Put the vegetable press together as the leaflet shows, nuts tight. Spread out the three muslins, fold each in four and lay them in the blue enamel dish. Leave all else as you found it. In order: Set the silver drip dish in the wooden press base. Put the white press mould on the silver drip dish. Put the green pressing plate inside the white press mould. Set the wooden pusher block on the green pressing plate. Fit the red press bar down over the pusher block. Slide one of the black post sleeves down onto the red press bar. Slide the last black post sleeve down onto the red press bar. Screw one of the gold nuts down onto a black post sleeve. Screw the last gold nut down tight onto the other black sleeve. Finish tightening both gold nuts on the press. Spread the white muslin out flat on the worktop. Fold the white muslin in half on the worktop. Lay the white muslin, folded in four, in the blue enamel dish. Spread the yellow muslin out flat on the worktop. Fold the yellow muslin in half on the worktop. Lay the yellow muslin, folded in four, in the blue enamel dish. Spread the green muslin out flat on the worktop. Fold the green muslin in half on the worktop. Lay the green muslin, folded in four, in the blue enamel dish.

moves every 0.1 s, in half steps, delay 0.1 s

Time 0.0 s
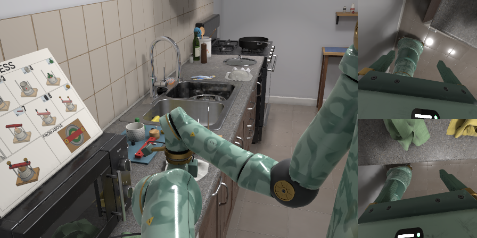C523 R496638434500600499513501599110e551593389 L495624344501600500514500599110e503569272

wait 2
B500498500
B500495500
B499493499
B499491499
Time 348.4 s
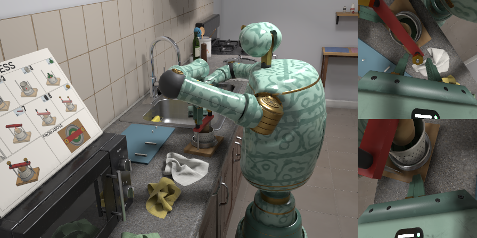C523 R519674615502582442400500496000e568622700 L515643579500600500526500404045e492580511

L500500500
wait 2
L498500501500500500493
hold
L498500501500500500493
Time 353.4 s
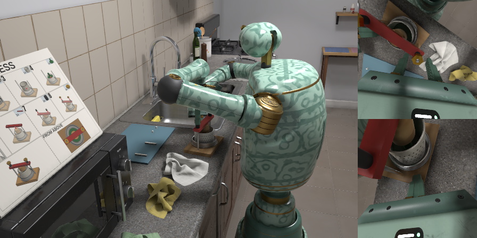C523 R519674615502582442400500496000e568622700 L515643579499600500496500400045e491584511

L500500500500500500460
L500500500500500500460
L498500501500500500490
L498500501500500500490
L498500501500500500490
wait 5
L500500500
hold
hold
L500500500500506500500
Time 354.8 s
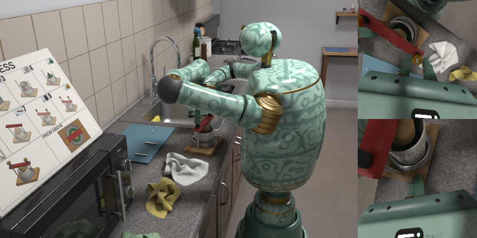C523 R519674615502582442400500496000e568622700 L515643579499600500496500400028e491584511

L500500500500514500500
L500500500500522500500
L500500500500522500500
L500500500500516500500
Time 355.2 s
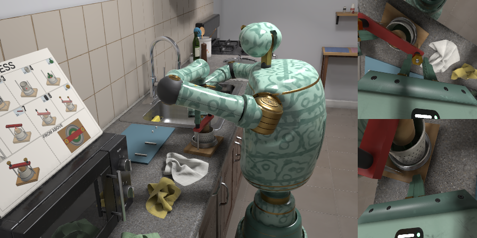C523 R519674615502582442400500496000e568622700 L515643579499600500489500401028e490585511

L500500500500512500500
L500500500500510500500
L500500500500510500500
L500500500500510500500
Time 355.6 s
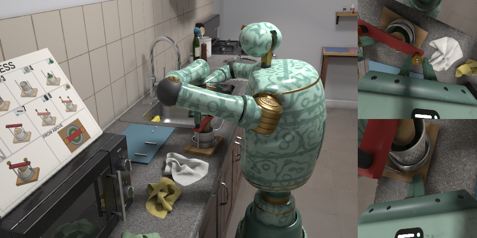C523 R519674615502582442400500496000e568622700 L515643579499600500481500402028e490586511

L500500500500510500500
L500500500499510498500
L500500500499510498500
L500500500500498500500
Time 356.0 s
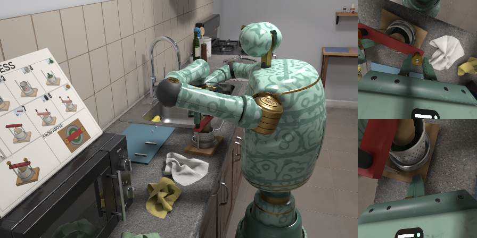C523 R519674615502582442400500496000e568622700 L515643579500600500476500403028e490587511

L500500500501494502500
hold
hold
hold
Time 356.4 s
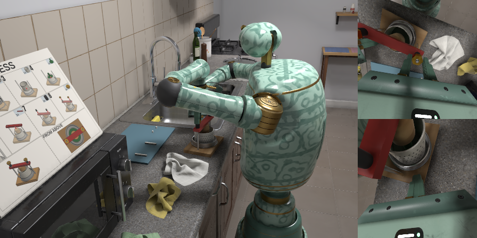C523 R519674615502582442400500496000e568622700 L515643579499600501477500403028e490587511

L500500500500500500517
hold
hold
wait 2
R502504499 L498484501
